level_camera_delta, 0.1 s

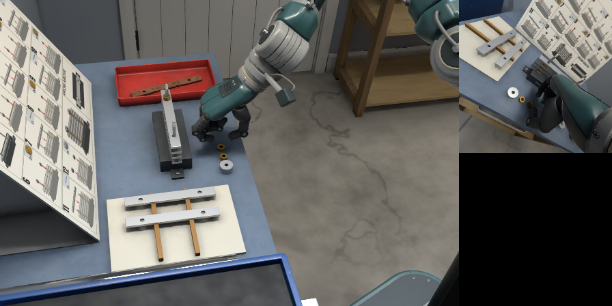R 18 759 774, 0 100 0, -98 0 -21, 14, tips 17 26 106, 17 67 107, 6 43 74, -10 40 66, -22 40 59. Camera 782, 3 72 70, 100 -5 0

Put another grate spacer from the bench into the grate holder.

R500510500500500500501t500500500i500500500m500500500r500500499l500500500
